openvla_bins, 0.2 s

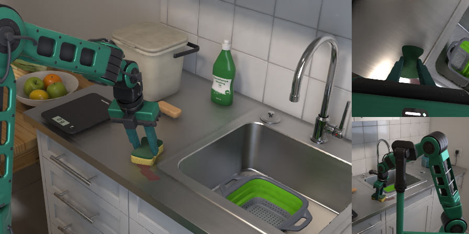R -83 90 1469, 18 72 67, 93 9 -35, 41. Camera 840, 3 -87 -50

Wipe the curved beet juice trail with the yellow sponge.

123 134 118 129 110 117 78
